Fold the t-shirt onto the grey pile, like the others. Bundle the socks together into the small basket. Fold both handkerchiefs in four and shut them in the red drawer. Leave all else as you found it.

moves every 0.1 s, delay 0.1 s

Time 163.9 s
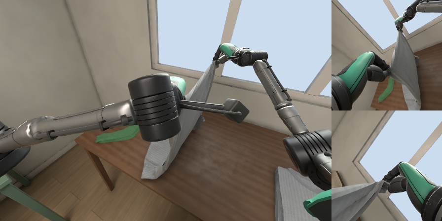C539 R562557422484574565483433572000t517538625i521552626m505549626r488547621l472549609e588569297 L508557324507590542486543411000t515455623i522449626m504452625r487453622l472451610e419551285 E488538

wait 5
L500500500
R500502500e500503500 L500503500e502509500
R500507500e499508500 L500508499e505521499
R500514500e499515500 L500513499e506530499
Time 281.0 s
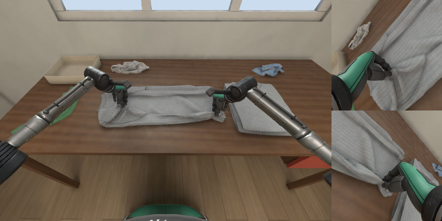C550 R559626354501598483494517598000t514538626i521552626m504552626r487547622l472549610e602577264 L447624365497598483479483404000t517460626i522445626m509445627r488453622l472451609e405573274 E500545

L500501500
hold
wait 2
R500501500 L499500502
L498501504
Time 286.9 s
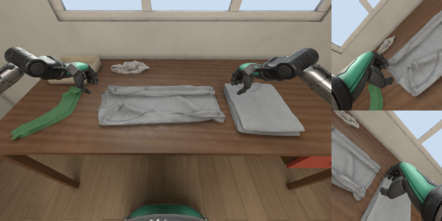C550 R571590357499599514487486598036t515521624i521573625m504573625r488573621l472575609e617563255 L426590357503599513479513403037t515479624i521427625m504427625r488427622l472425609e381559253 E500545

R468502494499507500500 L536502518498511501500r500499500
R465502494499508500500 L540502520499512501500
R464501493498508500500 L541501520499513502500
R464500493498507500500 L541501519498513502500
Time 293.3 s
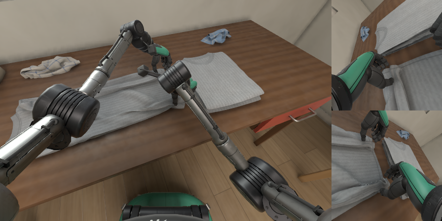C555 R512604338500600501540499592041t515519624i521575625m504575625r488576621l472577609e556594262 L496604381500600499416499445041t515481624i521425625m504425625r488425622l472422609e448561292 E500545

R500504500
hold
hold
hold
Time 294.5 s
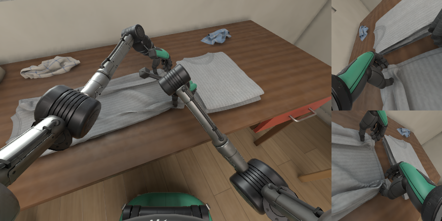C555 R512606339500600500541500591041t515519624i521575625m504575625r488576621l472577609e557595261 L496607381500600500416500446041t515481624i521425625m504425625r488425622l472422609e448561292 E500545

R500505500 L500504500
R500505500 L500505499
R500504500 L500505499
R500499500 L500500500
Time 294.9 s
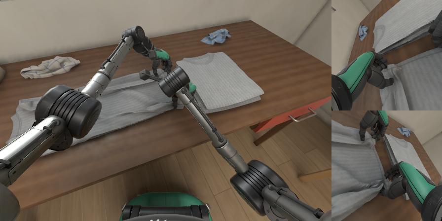C555 R512608339500600500541500591041t515519624i521575625m504575625r488576621l472577609e557595261 L496608381500600500416500446042t515482624i521425625m504425625r488425622l472422609e448561292 E500545

Rt500499500
hold
hold
hold
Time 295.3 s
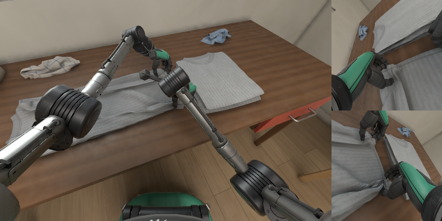C555 R512608339500600500541500591042t515518624i521575625m504575625r488576621l472577609e557595260 L496607381500600500416499446042t515482624i521425625m504425625r488425622l472422609e448561292 E500545

Lt501500500
hold
R500501500 L500502500
R500503500
R500504500 L500502500
R500503500 L500503500
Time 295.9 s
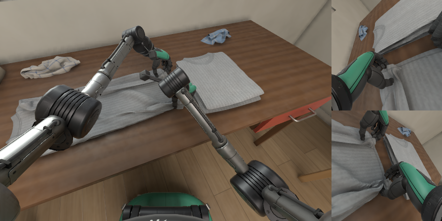C555 R512609339500600500541500591042t515518624i521575625m504575625r488576621l472577609e557595260 L496608381500600500416499446042t515482624i521425625m504425625r488425622l472422609e449561292 E500545

R500504500 L500503500
hold
L500503500
hold
Rt500500501
hold
Rt500503500i500497500m500497500r500497500l500496500 Lt501497500i500503500m500503500r500504500l500503500
Rt500505500i500495500m500495500r500496500l500495500 Lt501495500i500504500m500505500r500505500l500505500
Rr500496500l500494500 L500504500i500504500r500505500
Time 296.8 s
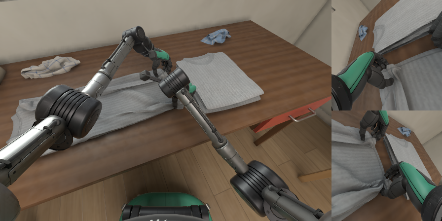C555 R512609339500600500541500591040t515519624i521574625m504574625r488574621l472575609e557595260 L496608381499600500416499446040t514481624i521426625m504427625r488427622l472424609e449561292 E500545

Rt500505500i500495500m500496500r500496500l500495500 Li500504500m500505500r500505500l500505500
R501503501t500505500i500495500m500496500r500496500l500495500 Lt501495500i500504500m500505500r500505500l500505500
Ri500495500m500496500r500496500l500495500 Li500504500m500505500r500505500l500505500
R501504501t500505500i500495500m500496500r500496500l501495500 Lt501495500i500504500m500505500r500505500l500505500
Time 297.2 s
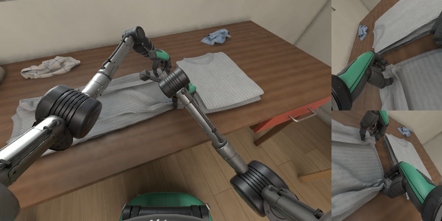C555 R512609339500600500541500591030t515523625i521569625m504568625r488569621l472568609e557595261 L496608381499600500416499446032t514480624i521431625m504433625r488433622l472430609e449561292 E500545

Rt500506500i500494500m500496500r500496500l501495500 Lt501494500i500504500m500505500r500505500l500506500
Ri500494500m500496500r500496500l500495500 Lt501494500i500504500m500505500r500505500l500506500
Rt501506500i500494500m500495500r500496500l500495500 Lt501493500i500504500m500505500r500505500l500506500
Rt501506499i500493499m500495500r500496500l500495500 Lt501498500i500504500m500505500r500505500l501506500
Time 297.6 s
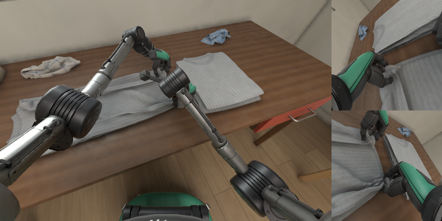C555 R512609339500600501541500591022t514527625i521563626m504563625r488564621l472562609e557595261 L496608381499600500416499446025t514478625i521436625m504439625r488439622l472438609e449561292 E500545

Rt500507499i500493499m500495500r500496500l500495500 Li500504500m500505500r500505500l501506500
Rt500507500i500493500m500495500r500496500l500495500 Li500504500m500505500r500505500l500506500
R501503500m500495500r500496500l500495500 Li500505500m500506499r500505500l500506500
Rt500500499i500493500m500495500r500496500l500495500 L500504501i500505500m500506499r500506500l500506500
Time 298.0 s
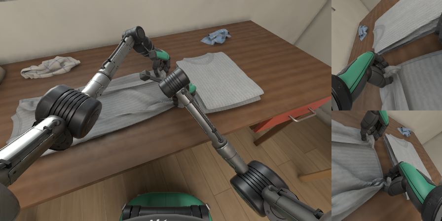C555 R512609339500600501541499591012t515531625i521558626m504558625r488559621l472556609e557595261 L496608381499600500416499446020t514478625i521441625m504444626r488445622l472445610e449561292 E500545

Rt500499499i500491498m500494499r500496500l500495500 Li500505500m500506500r500506500l500505500
Ri500490497m500494499r500496500l500495500 Li500505500m500505500r500505500
R500504500i500495499m500495500r500496500 Li500505500m500505500
Rm500495500r500496500 Li500506499
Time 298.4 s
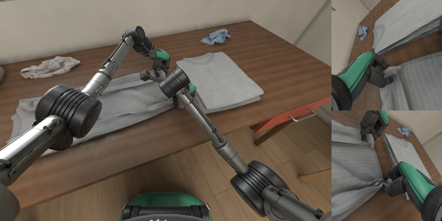C555 R512609339500600501541499591007t515529624i522551626m504552625r488554621l472550609e557595260 L496608381499600500416499446014t515478625i521447626m504451626r488452622l472451610e449561292 E500545

R500504500t500503500m500499500r500495500 L500503500i500506499
Rt501515497i499492497m500497498r500495500 Lt501485497m501503498
Rt503525492i498486494m500495496 L500504500t502474494i499508496m501505497
Rt504531488i497482492m501492496 L500504501t503465489i499513494m501508496
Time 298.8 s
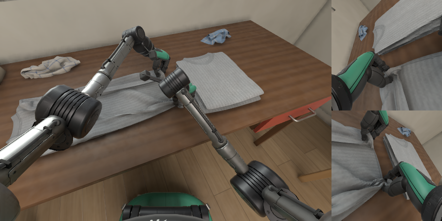C555 R512609339500600501541499591004t514532624i522551626m504550625r488548622l472548609e557595260 L496608381499600500416499446006t515474624i521453625m504454625r488453622l472451610e449561292 E500545

Lt504468489i499513494m501507496
Rt504529488
Rt504530488i496483492m500490495 L500504501t504468488i502513494
hold
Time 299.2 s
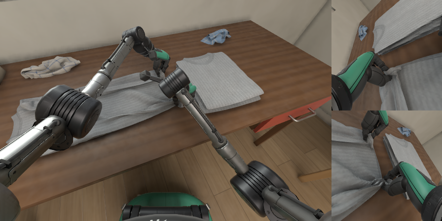C555 R512609339500600501541499591002t515533624i523549625m505550626r488548621l472548609e557595260 L496608381500600500416499446002t514471624i518454624m506453625r488453622l472451610e449561292 E500545

Lt504469488
Ri497482491m500489495
hold
hold
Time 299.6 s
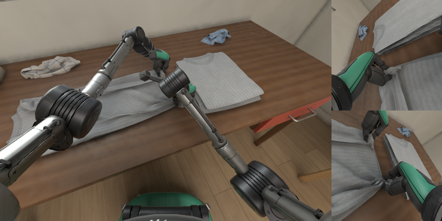C555 R512609339500600501541499591002t514533624i521550626m503550626r488548621l472548609e557595260 L496608381500600500416500446002t514469624i519452625m507452626r488453622l472451610e449561292 E500545

hold
Rt505530488
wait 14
R500498499500500499500 L500499500
R499491498501500498500 L498493500
R496483497503499498500 L496484499
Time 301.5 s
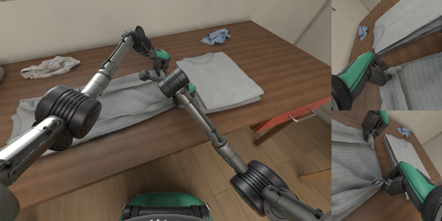C555 R512608338501600501541499591001t513533624i520550626m502549626r488547621l472548609e557595260 L496607381499600500416499446002t514469624i519452625m507452626r488453622l472451610e448561292 E500545

R494476496504498498500 L494476498m498509495
R492473494505497498500 L492474497
R491474494504497498500 L491475496
R490476495504497498500 L490477496500500499500t504470488
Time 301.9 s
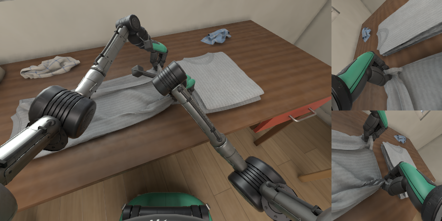C555 R509598337503600508537492592001t513533624i520550626m502549626r488547621l472548609e555594262 L493598380500600500416500446001t514469624i519452625m502453625r488453622l472451610e445562292 E500545

R489477495504497498500t505530488 L488478496501499498500
R488478494504497499500 L487479495502498497500
R487478494504496499500 L486479494502498497500
R485478493504496499500 L485478494502498497500e482503497
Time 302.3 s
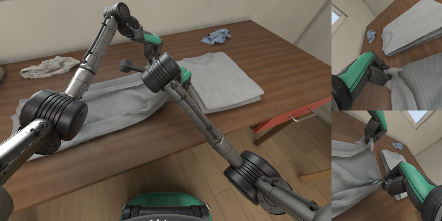C555 R504588335505599514533485593001t513534624i520551626m502549626r488547621l472548609e553592265 L488588378503600503417504444001t514468624i519452625m502453625r488453622l472451610e440563290 E500545

R484479492504496499500 L484479494502498497500e478500497
R483480492504496499500e493492510 L483480493502498497500e479501496
R482480492504497499500e494489513 L482480492502498497500
R481481492504497499500e489491509 L481481492501498497500
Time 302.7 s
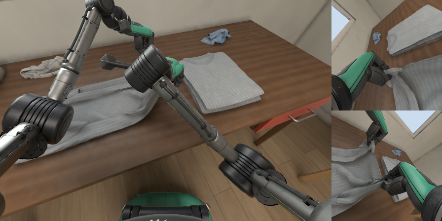C555 R497579332506598521527479594001t514534624i520551626m502549626r488547621l472548609e549589269 L481579376507600506419509442001t514468624i519452625m502453625r488453622l472451610e431564289 E500545

R480481491504496499500e481496502 L479481492501498497500
R478482491504496499500e477498498 L478482492502498496500
R478484491504497498500e477497497 L478483491502498497500
R482487492503497499500e483496498 L481486493501498498500i500516492
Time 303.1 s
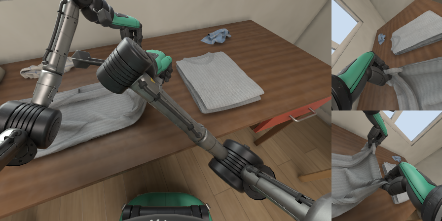C555 R488571328506596527522472594001t514534624i520551626m502550626r488547621l472548609e542587271 L472571372512599510422515440001t514468624i519451625m502453625r488453622l472451610e425566286 E500545

R487491494502498500500e489497499 L486490494501499498500
R493495497501499500500e494498500 L494495497
Re498500500
hold
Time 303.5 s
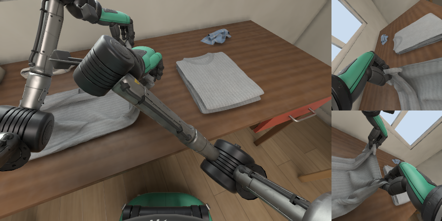C555 R484567326507595529519470593001t514534624i520551626m502550626r488547621l472548609e537585271 L467568370514598511423518439001t514468624i520451625m502452625r488453622l472451610e421567284 E500545

L500500500
hold
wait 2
E510500
E531500
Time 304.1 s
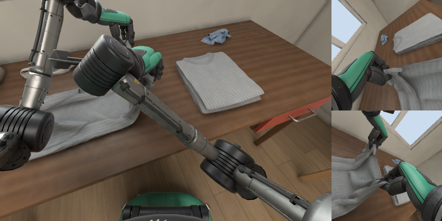C555 R484567326507595529519470593001t514534624i520551626m502550626r488547621l472548609e536585271 L467568370514598511423518439001t514468624i520451625m502452625r488453622l472451610e421567284 E500545

E554500
E561500
E546500
hold
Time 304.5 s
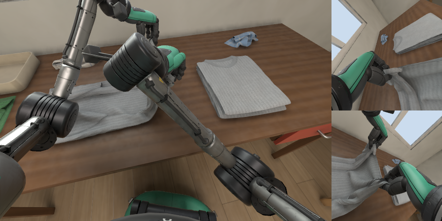C555 R501567328512595528535470589001t514534624i520551626m502550626r488547621l472548609e543585264 L492568374515598508414518453001t514468624i520451625m502452625r488453622l472451610e431567297 E510545

hold
hold
hold
hold
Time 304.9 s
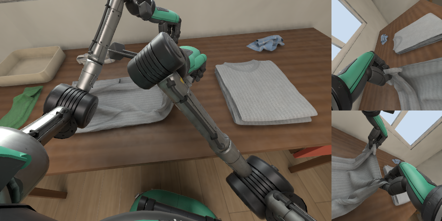C555 R509568327514595527543470585001t514534624i520551626m502550626r488547621l472548609e546585260 L505568374516598507410518461001t514468624i520451625m502452625r488453622l472451610e438567302 E515545

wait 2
B499503500
B497509500
B494516500
B492523500
B490529500
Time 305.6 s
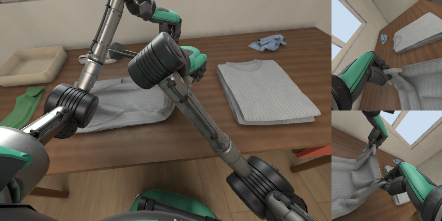C555 R509568327514595527543470585001t514534624i520551626m502550626r488547621l472548609e545585260 L504568374516599507410517461001t514468624i520451625m502452625r488453622l472451610e437567302 E515545

B488534500
B486539500
B484543500
B483546500
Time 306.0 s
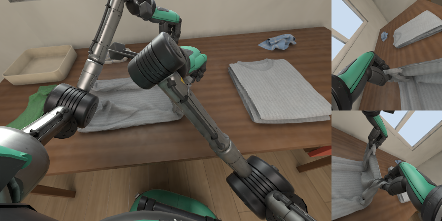C555 R509568327514595527543470585001t514534624i520551626m502550626r488547621l472548609e546585260 L504568374516598507410517461001t514468624i520451625m502452625r488453622l472451610e437567302 E515545

B483549500
B482550499
B482550499
B483549500
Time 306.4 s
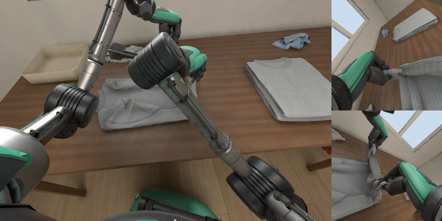C555 R509568327514595527543470585001t514534624i520551626m502550626r488547621l472548609e546585260 L505568374516598507410518461001t514468624i520451625m502452625r488453622l472451610e438567302 E515545

B483547500
B484544500
B486541500
B487536500
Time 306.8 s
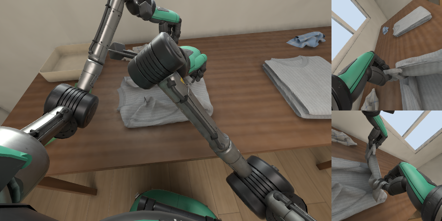C555 R509568327514595527543470585001t514534624i520551626m502550626r488547621l472548609e546585260 L505568374516598507410518461001t514468624i520451625m502452625r488453622l472451610e438567302 E515545

B489531500
B491525500
B494518500
B496511500
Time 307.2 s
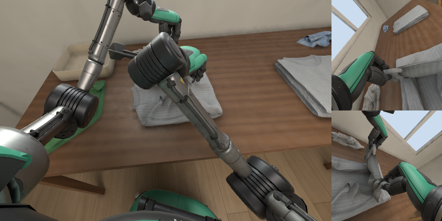C555 R510568327514595527542470585001t514534624i520551626m502550626r488547621l472548609e547585260 L505568374516598507410518461001t514468624i520451625m502452625r488453622l472451610e438567303 E515545

hold
hold
hold
hold
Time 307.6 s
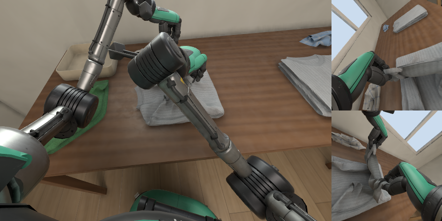C555 R509568327514595527543470585001t514534624i520551626m502550626r488547621l472548609e546585260 L505568374516598507410518461001t514468624i520451625m502452626r488453622l472451610e438567302 E515545

hold
hold
hold
hold
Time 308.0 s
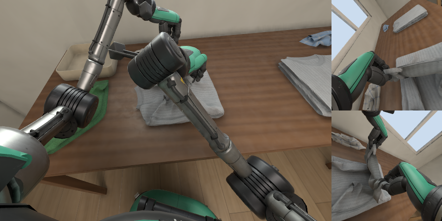C555 R509568327514595527543470585001t514534624i520551626m502550626r488547621l472548609e546585260 L505568374516598507410518461001t514468624i520451625m502452625r488453622l472451610e438567302 E515545

R497503499 L497502499
R493506498500499500500 L492506498501500499500
R489510497e501501499 L488510497501500498500
R486512496499499501500e504499502 L486513497501500497500
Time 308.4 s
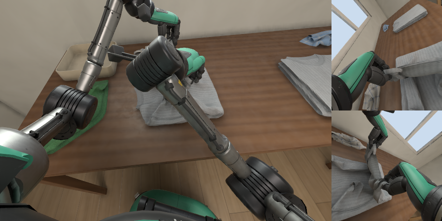C555 R508569327514595527542470586001t514534624i520551626m502550626r488547621l472548609e546586259 L503569374517598508410518461001t514468624i520451625m502452626r488453622l472451610e436568301 E515545

R486514496499499501500e506498503 L485515497
R486515496499498501500e507498502 L486515497501500498500
R487516497e507498502 L487515497501500498500
R488516497499498501500e507498503 L487516497501499497500
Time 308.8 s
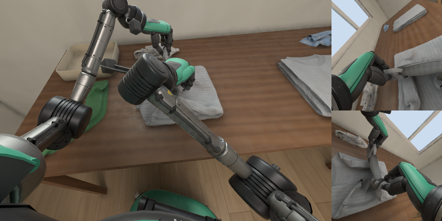C555 R502575325512596526541471587001t514534624i520551626m502550626r488547621l472548609e548586260 L497575372520598509411522461001t514468624i520451625m502452626r488453622l472451610e431573297 E515545

R489516497e507498504 L488517498501500497500
R489516498e506497504 L488517499501501497500
R490517498e505496505 L489517499501501497500
R490517498499501501500e504495505 L489518498502501497500
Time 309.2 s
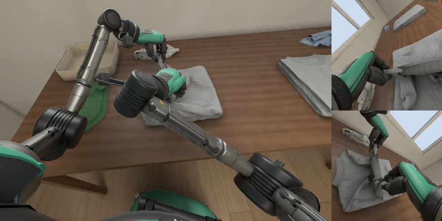C555 R497582324511596525539472588001t514534624i520551626m502550626r488547621l472548609e551584262 L492582372524596511412527461001t514468624i520451625m502452626r488453622l472451610e427578292 E515545

R491518498e503495505 L490519498502502496500
R491518498500501500500e503495505 L490518499502502496500
R492519498499501500500e502495505 L491520500501502496500
R492518499499501501500e502495505 L492519500501502497500
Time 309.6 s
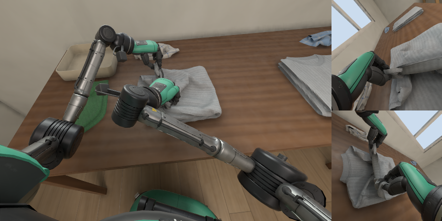C555 R493591323511596524541473587001t514534624i520551626m502550626r488547621l472548609e552582264 L488590371530595513412533464001t514468624i520451625m502452626r488453622l472451610e425582287 E515545

R494515500e501496504 L494516499501501497500
R496511499500501500500e501497503 L496511499501501498500
R498505499 L498506499
hold
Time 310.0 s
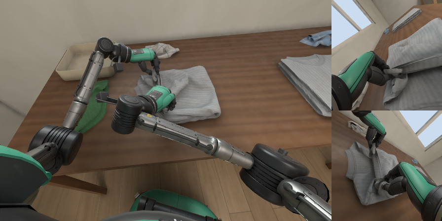C555 R490597323511596524542474587001t514534624i520551626m502550626r488547621l472548609e553580266 L485597371534593513413537467001t514468624i520451625m502452626r488453622l472451610e424585283 E515545

L500500500
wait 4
R499500499
hold
hold
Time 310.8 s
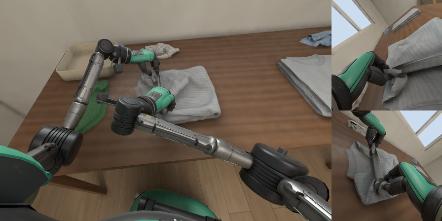C555 R490598323511597524543474587001t514534624i520551626m502550626r488547621l472548609e553580266 L485598371534593513413537467001t514468624i520451625m502452626r488453622l472451610e424585283 E515545

R500499500
hold
Le493497500
Le481489502
L500499500e472482504
